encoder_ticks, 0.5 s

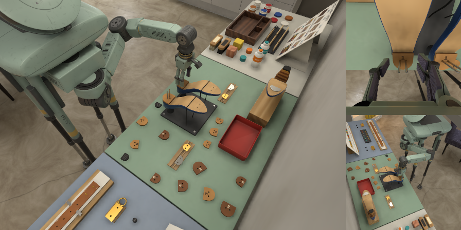R joints -117 103 73 112 71 101 2, 447 369 949, 0 0 -100, 1 -100 0, 68. Torso joints 607. Base. Camera 857 -300 1732, -34 47 -82, 81 58 0
712,3220,2874,3319,2856,3193,2066,68,607,0,0,2048

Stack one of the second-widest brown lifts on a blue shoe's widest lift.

854,3313,2843,3261,2768,3204,1782,63,605,0,0,2048
